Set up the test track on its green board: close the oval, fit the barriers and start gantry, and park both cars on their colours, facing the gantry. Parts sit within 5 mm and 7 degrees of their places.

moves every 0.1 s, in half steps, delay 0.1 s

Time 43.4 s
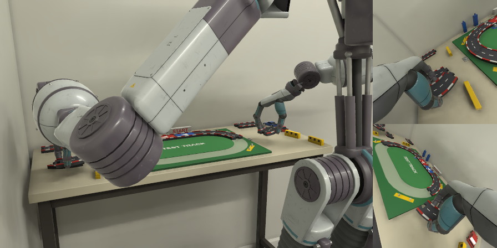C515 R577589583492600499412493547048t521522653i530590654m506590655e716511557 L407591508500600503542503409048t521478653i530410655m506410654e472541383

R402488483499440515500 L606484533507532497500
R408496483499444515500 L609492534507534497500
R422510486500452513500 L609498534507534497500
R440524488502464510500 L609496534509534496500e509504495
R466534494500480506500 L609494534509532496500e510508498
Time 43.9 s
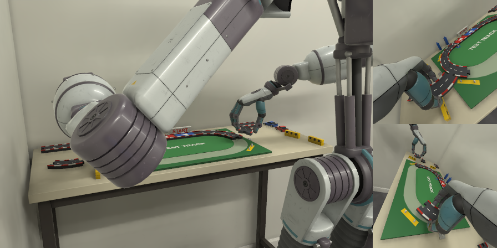C515 R555590579483598495401483504048t521522653i530590654m506590655e698507572 L434588516502600509515509401048t521478653i530410655m506410654e474540380

R488532496499492503500 L611496533509532496500
R500518500 L609498534510532498500
L604506532510532498500
L588520529508528499500
L566532522506520500500
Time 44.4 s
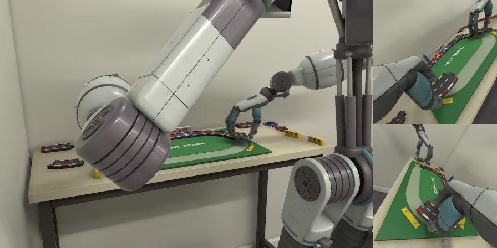C515 R553594579482598494402482500048t521522653i530590654m506590655e696509573 L461589524506599515489516402048t521478653i530410655m506410654e475542381

L539540513504512499500
L517538504
Rt500512499 L503524501502502499500
hold
hold
